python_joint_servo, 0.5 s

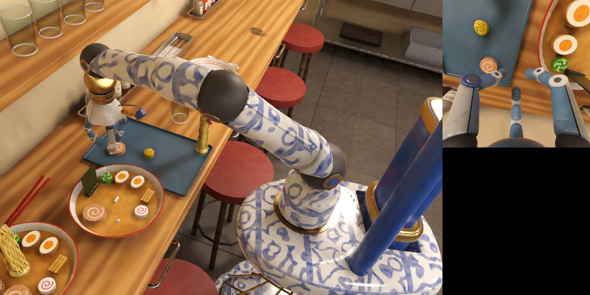R joints -22 48 -54 77 38 75 -91, 593 -86 995, -1 0 -100, 53 85 -1, 35, tips 0 -26 146, 22 13 146, -22 13 146. Torso joints 534. Base. Camera 324 642 1721, -3 -72 -69, -99 -7 11
arm.servo_j([-0.376, 0.832, -0.939, 1.336, 0.657, 1.308, -1.583])
arm.gripper.move(0.035)
arm.move_thumb(0.000, -0.026, 0.146)
arm.move_index(0.022, 0.013, 0.146)
arm.move_middle(-0.022, 0.013, 0.146)
torso.move(0.534)
base.move(0.000, 0.000, 0.000)

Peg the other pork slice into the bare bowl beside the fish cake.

arm.servo_j([-0.175, 0.987, -0.896, 1.259, 0.753, 1.237, -1.570])
